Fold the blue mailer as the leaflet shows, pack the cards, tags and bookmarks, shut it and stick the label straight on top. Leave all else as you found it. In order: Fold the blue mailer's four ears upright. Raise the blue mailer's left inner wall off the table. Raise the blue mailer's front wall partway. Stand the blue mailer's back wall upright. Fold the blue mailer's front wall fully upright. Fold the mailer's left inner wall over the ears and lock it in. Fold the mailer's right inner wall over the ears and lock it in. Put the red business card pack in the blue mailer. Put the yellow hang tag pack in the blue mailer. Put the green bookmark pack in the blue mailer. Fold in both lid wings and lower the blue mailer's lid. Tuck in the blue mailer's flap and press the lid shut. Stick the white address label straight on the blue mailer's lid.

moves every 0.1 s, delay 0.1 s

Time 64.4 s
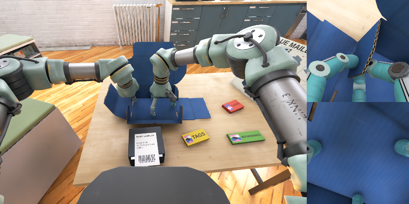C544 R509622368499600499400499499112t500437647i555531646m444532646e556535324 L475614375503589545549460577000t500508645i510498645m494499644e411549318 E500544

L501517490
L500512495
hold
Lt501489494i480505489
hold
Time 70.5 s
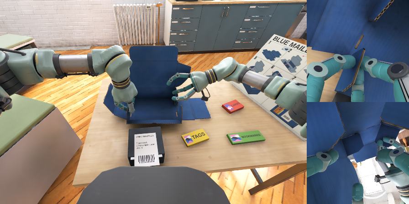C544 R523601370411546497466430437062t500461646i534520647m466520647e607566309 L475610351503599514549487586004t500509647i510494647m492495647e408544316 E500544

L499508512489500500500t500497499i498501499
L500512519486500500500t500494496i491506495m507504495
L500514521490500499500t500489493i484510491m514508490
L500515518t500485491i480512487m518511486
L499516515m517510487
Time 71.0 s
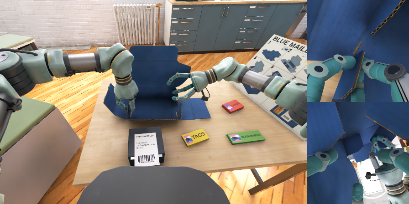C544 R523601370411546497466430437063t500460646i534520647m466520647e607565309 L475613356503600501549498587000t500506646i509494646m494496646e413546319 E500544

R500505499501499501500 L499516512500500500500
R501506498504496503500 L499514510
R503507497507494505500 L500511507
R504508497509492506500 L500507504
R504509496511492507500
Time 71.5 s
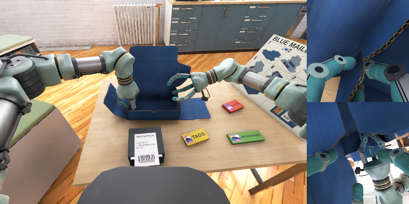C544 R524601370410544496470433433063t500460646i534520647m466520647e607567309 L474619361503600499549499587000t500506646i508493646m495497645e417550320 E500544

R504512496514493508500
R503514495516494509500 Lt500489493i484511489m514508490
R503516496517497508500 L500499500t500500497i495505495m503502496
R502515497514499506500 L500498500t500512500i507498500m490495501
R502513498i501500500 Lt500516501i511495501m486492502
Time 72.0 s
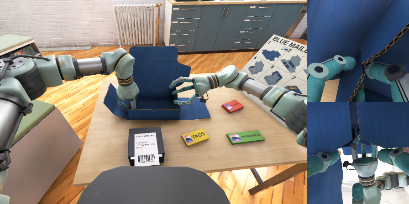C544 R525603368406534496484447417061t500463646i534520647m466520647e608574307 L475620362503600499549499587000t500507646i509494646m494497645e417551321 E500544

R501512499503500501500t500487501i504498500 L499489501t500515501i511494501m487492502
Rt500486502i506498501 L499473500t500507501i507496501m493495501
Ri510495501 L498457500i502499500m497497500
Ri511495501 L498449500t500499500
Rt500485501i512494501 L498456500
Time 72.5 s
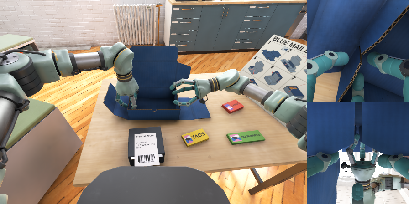C544 R525603368405531498486453413060t500462647i527524646m466520647e610576305 L474610362503600500549498587030t500523647i520488646m481489646e416543320 E500544

Ri513494501 L499473500
Ri513497501
Ri514496501
Ri515496500
R501512500i515496500
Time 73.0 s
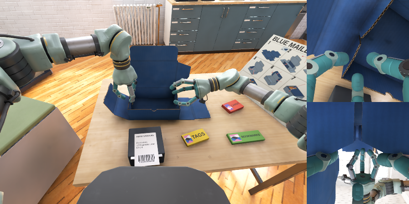C544 R525603368405531498486453413061t500461647i529522646m466520647e610576305 L474601362503600500549498587029t500522646i520489646m480488646e416539319 E500544

Ri516495500
Ri517495500
Ri517495500 L499500500
Rt500487500i518494500
Ri518495500
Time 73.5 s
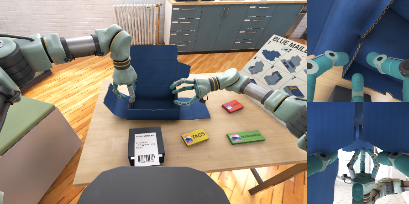C544 R525603368405531498486453413062t500460647i531521646m466520647e610576305 L474601362503600500549498587029t500522646i520489646m480488646e416539319 E500544

Ri519495500
hold
Rt500489501i519496500
Ri520496500
Rt500490501 L499499500500498500500t500505500i504498500m496498500
L495497500499492498500t500513500i511494500m489494500
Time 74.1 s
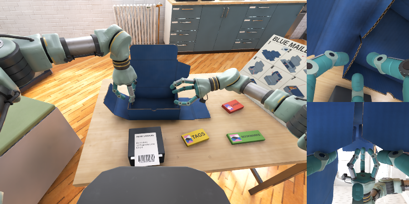C544 R525602368405531498486453413063t500458646i532520646m466520647e610575305 L474602362503600500549498587029t500523646i520489646m480488646e416539319 E500544

Rt500491501i520495500 L490495500497485496500t500518500i516491500m484491500
Ri521495500 L486493499496480494500t500514500
L485493499495478494500
Rt500492501 L485492499495477494500i503498500
L485492499495477494500
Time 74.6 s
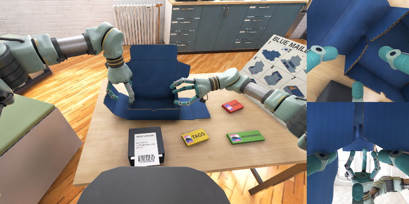C544 R526602368405531498486453413064t500459647i533520647m466520647e610575305 L470600362509600497530500595065t500541647i535480646m465479646e411540317 E500544

L485492498495477494500
Rt500492501 L485493498495477494500
Rt500493501i521494499 L485493498495477494500
L485493499495477493500
L486493499496478493500
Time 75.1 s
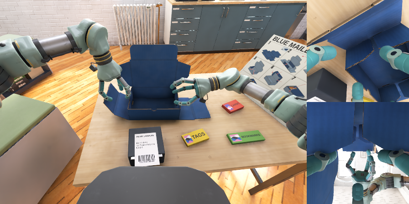C544 R526602368405531498486452413064t500459647i533520647m466520647e610575305 L464597361520598495496506600067t500542647i536479646m464479646e403543314 E500544

Rt500493501 L485494499496478494500
L485495500495478494500
Rt500494501 L485496500495477494500
L486496501495477494500
L486497501495477494500
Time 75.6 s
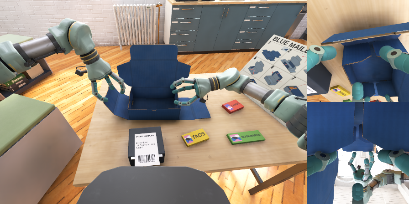C544 R526602368405531498486452413063t500459647i533520647m466520647e610575305 L457594361531595498461515591067t500542647i536479646m464479646e393546308 E500544

Ri522493498 L486498502493478494500
L486499503491479494500
Rt500494500 L486500504489480493500
L486501504488480493500
L486502504488480494500
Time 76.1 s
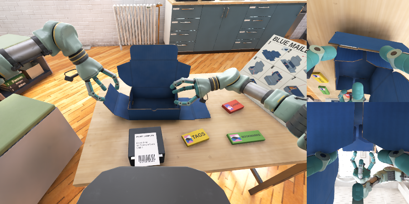C544 R526602368405531498486452413063t500459647i533520647m466520647e610575305 L452593362540592498438528574067t500542647i536479646m464479646e389549305 E500544

Rt500495501i523493499 L486502505489480494500
L486504505489480494500
L486505506489480494500
L486505506489480494500
Ri523493499 L486505507488480493500
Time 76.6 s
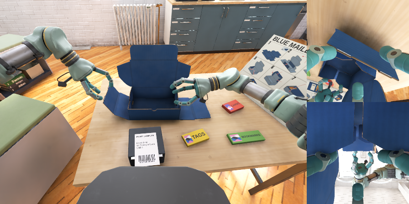C544 R526602368405531498486452414063t500460647i533520647m466520647e610575305 L446595364549587496424545546067t500542647i536479646m464479646e387553303 E500544

Ri524493499 L486505507488480493500
L487505506488480493500
L487505506489480494500
Rt500495500 L488507505490481495500
L494523504493486496500
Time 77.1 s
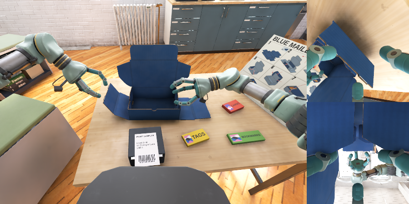C544 R526602368405531498486452414063t500460647i534520647m466520647e610575305 L440597367559581498420559513067t500542647i536479646m464479646e385557301 E500544

L504536502
L519530500
Ri524492498 L533510500499500499500
L541493500500500498500
Rt500496501 L544487500500500497500
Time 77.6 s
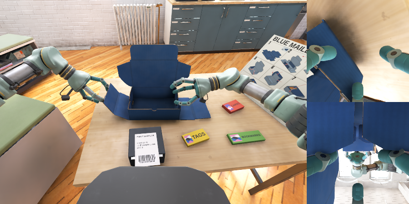C544 R526602368405531498486452414063t500460646i534520647m466520647e610575305 L443607368562578500422562499067t500542647i536479646m464479646e385564301 E500544

L543486499500500496500
L541487499500500496500
L540489500500500495500
L540492500500500495500
L540497500500500495500m500499501
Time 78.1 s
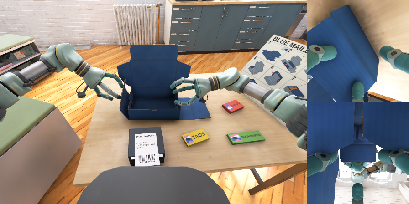C544 R526602368405531498486451414063t500460647i534520647m466520647e610575305 L461602368566575500425566499067t500542647i536479646m464479646e390565305 E500544

L539502499500500495500t500501500i501499500m498499501
L532506499500500497500m498498501
Ri524491498 L524508500500500501500
L515508500500500507500
L510506500500501511500
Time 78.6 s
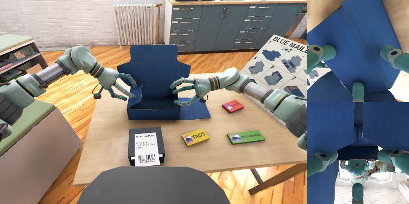C544 R526602368405531498486451414063t500460647i534520647m466520647e609575305 L475602368570571500429570499069t500543647i537479646m463479647e396568309 E500544

L507504500500501514500m500499500
L506504500500500516500t500504500i503498500m496498500
L508506499500500519500m496498500
L510509500500500521500t500504500i504498500m495497500
L511511500499500521500m495498500
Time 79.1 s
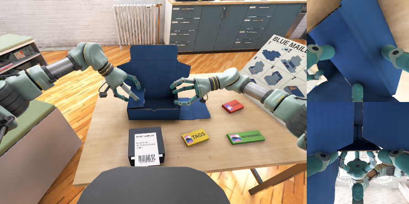C544 R526602368405531498486451414063t500460647i534520647m466520647e609575305 L479605368552585500415552500075t500546647i539477646m460476647e404560315 E500544

Rt500497500 L510513500498500520500t500499500i499501500m500501500
L506512500498500517500t500494499i493505499m507505499
L502511500498500514500t500488498i485509497m516510497
L500511500498500511500t500478495i474515492m528517492
L499511500498500510500t500471491i468519486m535521485
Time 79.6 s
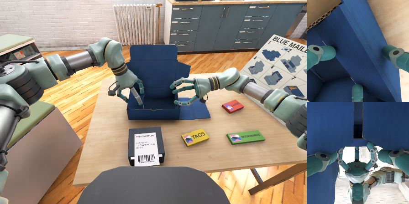C544 R525602368405531498486451414063t500460646i534520647m466520647e609575305 L481610368530595498405530499068t500544646i534480645m463478646e413555319 E500544

L500509500498501508500t500479494i481511492m521513491
Ri525491498 L502507499498501505500t500482496i493505499m508506498
L504505499t500492499i507497506m492497506
Lt500496501i512494507m487494507
Lt500499501i513494506m486494506
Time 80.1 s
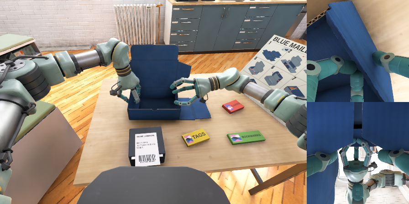C544 R526602368405532498486451414063t500460646i534520647m466520647e610575305 L479613368518598496402518498020t500530644i509493638m490493638e418552321 E500544

Rt500498501 Lt500496500i506497503m493498503
L504502499t500486495i491506495m508506496
Lt500478491i481511489m518512490
Lt500485495i491506495m509507495
L505501499t500489497i500501500m500501500
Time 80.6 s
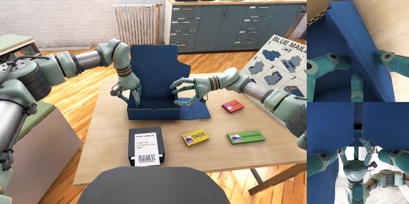C544 R526602368405531498486451414063t500460647i534520647m466520647e610575305 L479614368518598496402518498024t500531645i511492640m487492640e419553321 E500544

L505502498499501501500t500496499i511495505m490495505
Rt500498500i524490498 L504504498499501502500t500502502i518491508m482491508
L502506499498501503500t500505502i520490507m481490507
L501507499498500503500t500502502i512493505
L499506500498500503500i505497502m491497503
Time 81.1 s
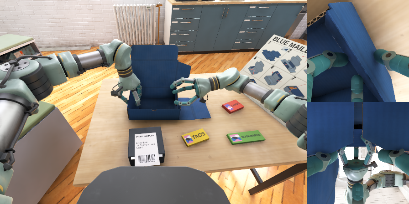C544 R526602368405531498486451414063t500460647i534520647m466520647e609575305 L479615368515599495401515499043t500534646i523486645m477485645e420552322 E500544

L497505500499500503500t500497499i496502499m502503500
L496504500499500502500t500486495i482510493m518512493
L496504500499500502500t500476490i471517485m531519484
L496504500t500473488i470518481m533520479
R500514498 L497504500499500501500i481514487m520514487
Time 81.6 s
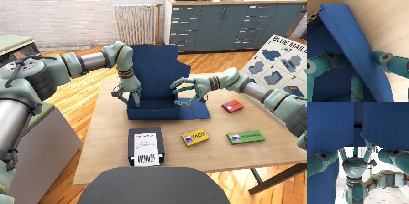C544 R526602368405531498486451414063t500460647i534520647m466520647e609575305 L477617368511599493401511499026t500528645i514490642m485489642e422553322 E500544

Ri525489498 L497504500499500501500t500474488i489513493m509512495
L497505500499500502500t500476489i485512490m514512491
Rt500498500 L498505500i484512489m515512490
L498506500i484512488m515512489
L498507500500501501500t500480490i484512487m515512488
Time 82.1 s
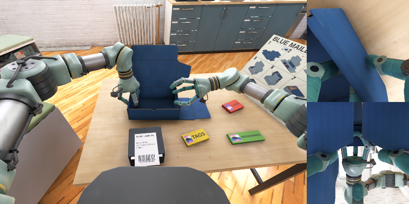C544 R526602368405531498486451414063t500460647i534520647m466520647e609575306 L476618368509599492400509498007t500519643i506494639m495494639e422553323 E500544

L497508500
L496508500t500479489i482513486m517513487
L496509500499500501500t500480490
hold
L499509500
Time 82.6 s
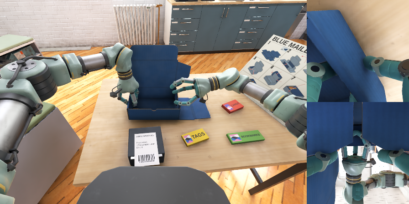C544 R525602368405531498486451414063t500460647i534520647m466520647e609575306 L475619369508599492400508499004t500515642i505494639m495494639e422553323 E500544

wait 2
L500509500
L501509500
Rt500499500
R500510499
R501499498
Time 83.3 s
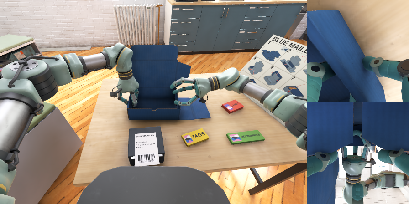C544 R526602368405531498486451414063t500460647i534520647m466520647e609575306 L475619369507599491400507498004t500515642i506495639m495494639e423553323 E500544

R500488498502501498500t500496500i527491497m498501500
R496477498501503493500t500498500 L501509499
R489474496499504488500i519497497m498501500
R481478491498506485500t500501500i508501499e505462503 L501509499
R475487485497508483500i486507502
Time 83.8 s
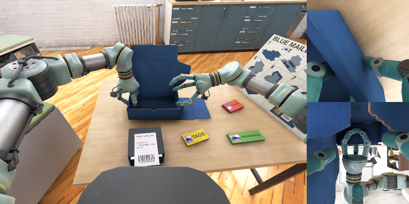C544 R524597367408538500480451415079t500457646i558511645m464520647e611569305 L475619368507599491400507498003t500515642i506496639m496495638e422553322 E500544

R468497480496509481500i479509502
R463504477496509481500i481507501
R460507475496509480500i489503500
R459508474496510480500i495501500
R459508474496510480500
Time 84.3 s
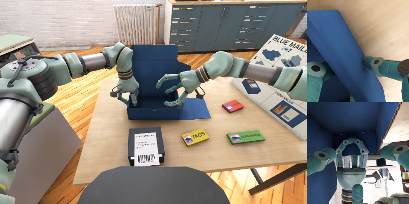C544 R511596360422562507457456421069t500458646i538521646m464521647e609552308 L475619368507599491400507498003t500515642i506496639m496495639e423553323 E500544

R459509476496510480500
R460509478495510480500
R460510483496509483500
R456512491498506489500
R459513498499503495500
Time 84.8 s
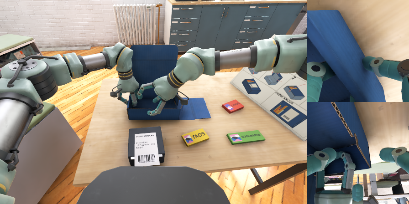C544 R493601349446583513434468432068t500458646i536521646m464521647e584529318 L475619368507599491400507498003t500515642i506495639m496495639e423553323 E500544

R472509501
hold
hold
hold
hold
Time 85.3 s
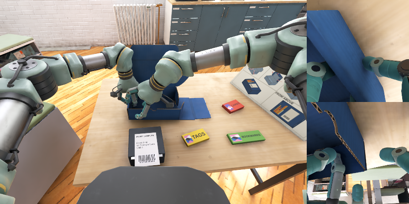C544 R484604349449585513432470433068t500458646i536521646m464521647e576530320 L475619368507599491400507498003t500515642i506495639m496495639e423553322 E500544

R500500500
hold
R501500501
R501500501
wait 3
Lt500488494i487509492m511509493
Lt500492497i492506496m506506497
Lt500495498i496504498m503504499
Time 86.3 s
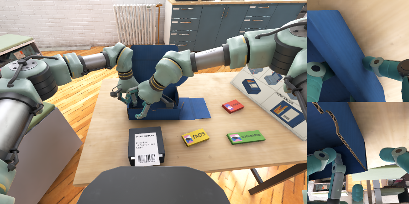C544 R484604350449585513432469433068t500458646i536521646m464521647e577530320 L475619368507599491400507498003t500515642i506495640m495495639e423553323 E500544

L501508499t500497500i498503499m501502500
Lt500498500i500502500m499502501
Lt500499500i501501500m498501501
Lt500496500i499501501m500501501
R500502498 Lt500497500i500501501m499501501
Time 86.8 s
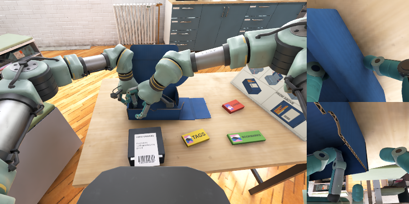C544 R484605349449585513432469433068t500458646i536521646m464521647e577530319 L475621368507599491400507499007t500517643i507495641m494495641e423553322 E500544

R499509499500501500500
R499513500 Lt500496499i499502500m501502500
R500513500
R501511499
R502510499 Lt500497499
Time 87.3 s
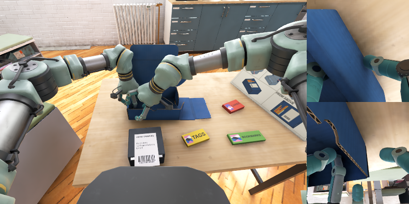C544 R484608349449585513432469433068t500458646i536521646m464521647e576532320 L475621368507599491400507499007t500516644i507494643m493494643e423554322 E500544

R502509498
R504510499
R504512499
R504514499m504497500
R503514498
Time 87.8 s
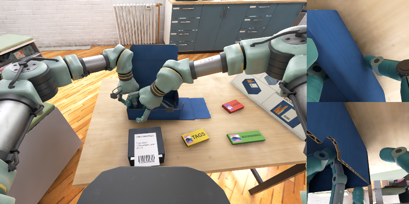C544 R485611350447584514432469433072t500458646i536521646m459525646e577534321 L475621368507599491400507499007t500516644i507494643m493494643e422554322 E500544

Rm508492500
Rm511490501
Rm514488501 Li500501500m501501500
Rm515486500
Rm517484500
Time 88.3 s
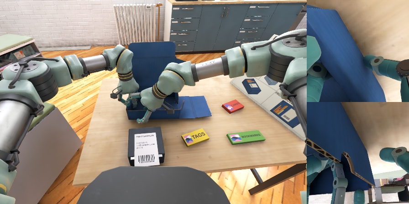C544 R485612350446583515433468433076t500458646i536521646m455529646e578536321 L475621368507599491400507499007t500517645i507495643m493495643e422554322 E500544

R501510499m519483499
R503512499m520482499
R505515498m520482498
R505518498m521481498 Lt500495499i499502499m502501499
R505520498m523479497 L501500499
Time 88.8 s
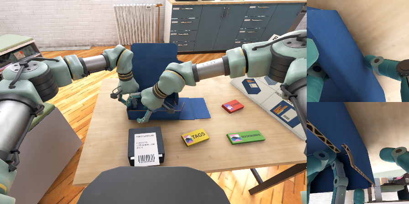C544 R485612350445582515434468432074t500458646i536521646m457527647e579536321 L475621368507599491400507499007t500517645i507494643m493494643e423554322 E500544

Rm525478496
Rm527476495
Rm529475495
Rm530473494 Lt500497499i499501500
Rm532472493 Lt500499500m501500500
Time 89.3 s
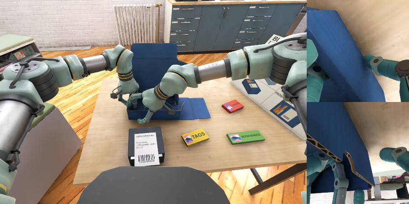C544 R486613351443581516435468431076t500458646i536521646m455528647e580537321 L475621368507599491400507499007t500516645i507494643m493494643e423554323 E500544

Rm533471492 Lt500501500i501500500m499500500
Rm534470491 Lt500502500i502499500m498499500
Rm536469489
hold
Rm536469488 Lt500502500i502499500m498499500
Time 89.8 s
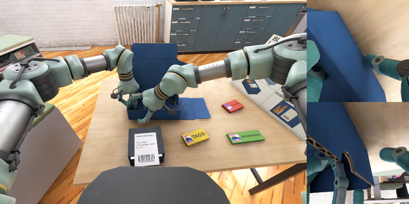C544 R486613351443581516435468431075t500458646i536521646m455527647e580537321 L475621368507599491400507499011t500519646i509493644m491493644e423554323 E500544

hold
Rm536469487
Li505498501m495498501
Rm536470487 Lt500502500i508497502m492497502
Lt500502501
Rm536470486 Lt500503501i507497502m493497502
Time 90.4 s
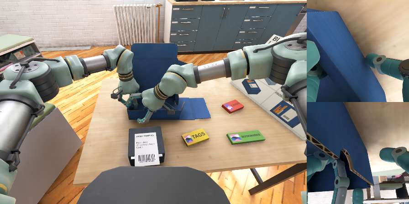C544 R485612351443581516435468431074t500458646i536521646m456525646e580537321 L475621368508599491400508499022t500521646i515490645m485490645e423554323 E500544

hold
Rm536470486 Lt500504500i505498501m495498501
R504518499m536470486 Lt500503500
R503517498
R501514498
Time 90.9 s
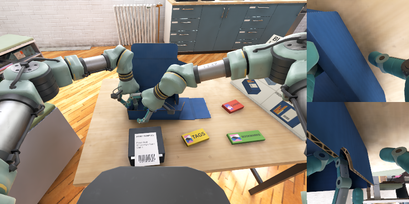C544 R485612351443581516435468431073t500458646i536521646m458524646e580537321 L475621368508599491400508499035t500526646i522487647m478487647e423554323 E500544

R500510498
R500505499
R500501498
R501496498m531476487
R501493497m526481489
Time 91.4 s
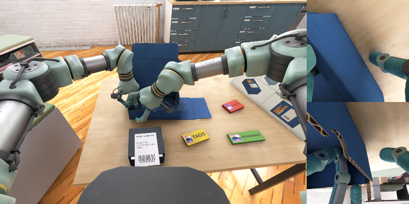C544 R484610350445582515434469432063t500458646i536521646m468512643e577534321 L475621368508599491400508499037t500526646i523486647m477486647e423554322 E500544

R502489498m522487492
R503488497m515493495 Li499505499
R502490498m507499499 Li498505499
Rm485514508
R500496498m477519509
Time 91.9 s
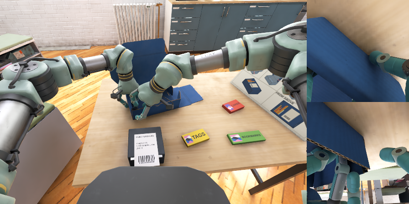C544 R484606349448585513432469433048t500458646i536521646m489500637e577531319 L475621367508599491400507498038t500527647i523486647m477487647e423554321 E500544

Rm479517507 Lt500499500i499503500
hold
Rm494505501
hold
Lt500498500i500502499
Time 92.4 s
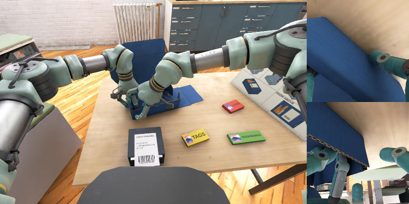C544 R484606349449585513432469434067t500458646i536521646m464520647e577531319 L475621367508599491400508499037t500527647i523487647m477487647e422554322 E500544

R500498498 L500498498
hold
Lt500498499
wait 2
Lt500495498i496503498m505503498
Lt500487495i485508493m515509493
